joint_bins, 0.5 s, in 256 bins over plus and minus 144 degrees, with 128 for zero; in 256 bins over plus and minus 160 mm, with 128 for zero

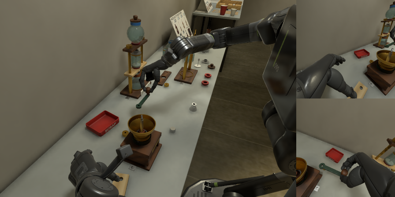R joints 52 49 -64 115 36 -65 81, 485 -137 196, 5 37 -93, 99 -15 0, 14, tips 16 30 124, 25 57 125, 6 61 125, -11 43 56, -22 42 50. L joints 25 39 -13 83 84 -62 -14, 518 253 162, -5 -56 -83, -92 34 -17, 96, tips 15 12 123, 21 -106 124, 4 -106 125, -13 -107 122, -28 -104 102. Torso joints 328. Base. Camera 311 547 650, 20 -79 -58, -97 -26 2

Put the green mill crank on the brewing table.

124 131 126 117 129 143 121 1 128 128 128 128 128 128 128 128 128 128 128 128 128 128 128 128 128 128 128 128 128 128 255 128 128 128 128 128 128 128 128 128 128 128 128 128 128 128 127 128 128 128
